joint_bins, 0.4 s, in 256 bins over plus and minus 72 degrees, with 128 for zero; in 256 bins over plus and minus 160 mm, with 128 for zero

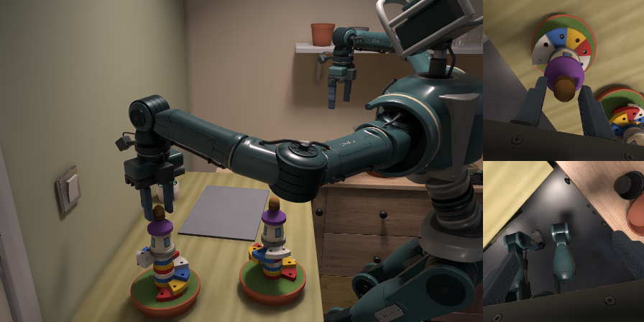R joints 122 54 -98 118 -64 97 -115, 361 -208 298, 0 0 -100, 0 -100 0, 110. L joints 104 82 -91 75 -91 103 -17, 400 588 228, 0 0 -100, -18 -98 0, 37. Torso joints 325. Base. Camera -192 1098 649, 55 -74 -38, -81 -59 -1

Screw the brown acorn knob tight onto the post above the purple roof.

128 128 128 128 128 128 128 255 124 128 133 128 127 129 212 86 128 128 128 128
